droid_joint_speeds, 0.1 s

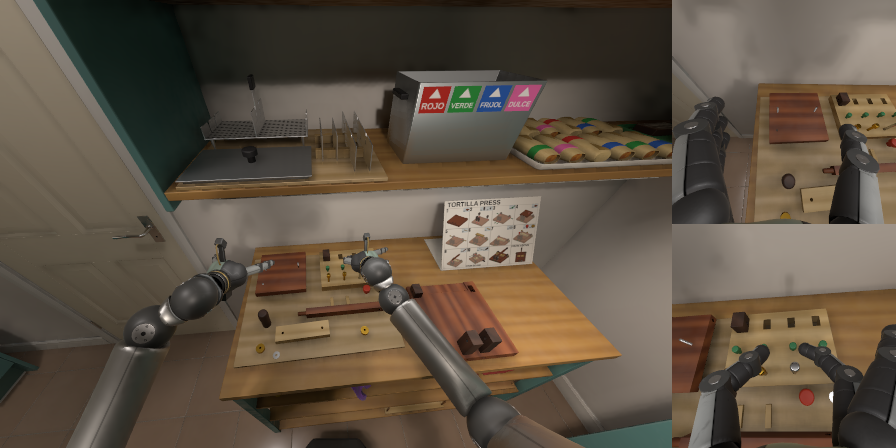R joints 16 12 -32 96 6 -58 114, 677 -82 163, 76 11 -64, 12 -99 -2, 33, tips 0 -26 145, 23 102 129, 0 25 147, -23 103 129. L joints -5 26 3 132 -38 -65 147, 558 270 275, 82 1 -58, 1 -100 0, 126, tips 0 76 145, 23 -74 147, 0 -74 147, -23 -74 147. Torso joints 922. Base. Head 0 41. Camera 139 1 797, 75 0 -66, 0 -100 0

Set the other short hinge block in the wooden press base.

[0.14, 0.08, -0.32, -0.07, 0.28, -0.06, 0.04, 0.74, 0.000, 0.000, 0.000, 0.000, 0.000, 0.000, 0.000, 0.000, 0.000, 0.000, 0.000, 0.000, -0.02, 0.02, -0.02, 0.00, 0.06, 0.02, -0.03, 0.00, 0.000, 0.000, 0.000, 0.000, 0.000, 0.000, 0.000, 0.000, 0.000, 0.000, 0.000, 0.000, 0.005, 0.000, 0.000, 0.00, 0.00, 0.00]
